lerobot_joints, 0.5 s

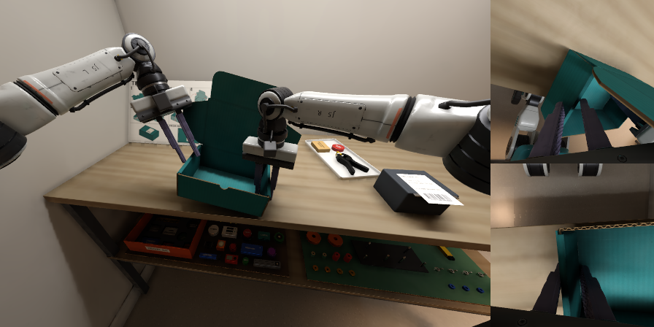R joints 107 2 -103 63 -68 86 -112, 518 23 22, 0 3 -100, 16 99 3, 28. L joints 106 40 -86 61 -58 107 -112, 512 235 136, -18 -40 -90, 62 -75 21, 28. Torso joints 197. Base. Head 10 34. Camera 156 16 366, 82 15 -55, 18 -98 0
{"right_j1.pos": 107.0, "right_j2.pos": 2.0, "right_j3.pos": -102.8, "right_j4.pos": 63.3, "right_j5.pos": -68.2, "right_j6.pos": 85.6, "right_j7.pos": -112.1, "right_grip.pos": 22, "left_j1.pos": 105.9, "left_j2.pos": 40.5, "left_j3.pos": -86.0, "left_j4.pos": 61.5, "left_j5.pos": -58.4, "left_j6.pos": 107.4, "left_j7.pos": -112.2, "left_grip.pos": 22, "t1.pos": 197.0, "forward.pos": 0.0, "left.pos": 0.0, "turn_left.pos": 0.0, "pan.pos": 10.1, "tilt.pos": 33.6}

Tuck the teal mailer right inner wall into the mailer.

{"right_j1.pos": 107.2, "right_j2.pos": 2.1, "right_j3.pos": -103.1, "right_j4.pos": 63.3, "right_j5.pos": -68.2, "right_j6.pos": 85.8, "right_j7.pos": -112.3, "right_grip.pos": 21, "left_j1.pos": 105.0, "left_j2.pos": 41.5, "left_j3.pos": -84.2, "left_j4.pos": 62.9, "left_j5.pos": -57.8, "left_j6.pos": 107.0, "left_j7.pos": -108.5, "left_grip.pos": 20, "t1.pos": 196.4, "forward.pos": 0.0, "left.pos": 0.0, "turn_left.pos": 0.0, "pan.pos": 10.1, "tilt.pos": 33.6}
